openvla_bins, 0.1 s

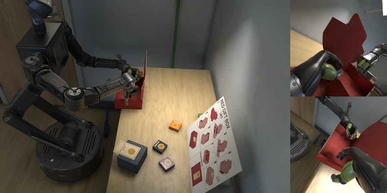R -102 18 1512, -4 83 56, 10 -55 83, 59, tips 15 10 124, 24 84 125, 6 84 125, -10 40 66, -22 39 59. L -80 -104 1665, -5 76 -64, -96 15 25, 4, tips 17 -40 123, 24 -58 125, 7 -59 125, -10 -41 65, -22 -40 59. Base. Camera 1888, 2 -74 -67

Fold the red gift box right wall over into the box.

128 116 130 133 130 128 156 128 128 128 128 128 128 128 128 128 128 128 128 128 128 128 128 128 128 128 128 128 21 128 128 128 128 128 128 128 128 128 128 128 128 128 128 128 128 128 128
